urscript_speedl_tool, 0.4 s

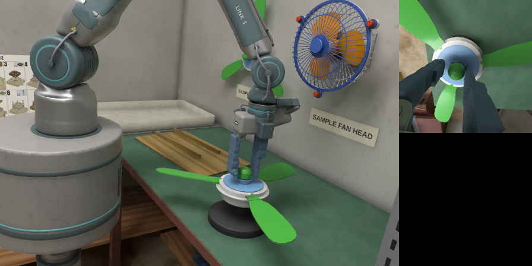R 164 339 789, 0 100 -1, 95 0 31, 43. Camera 481, 3 31 95, 100 -10 0

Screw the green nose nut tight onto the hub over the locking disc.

speedl(in_tool([0.037, -0.016, 0.001, 0.01, 0.01, -2.19]), a=5)
rq_move(133)
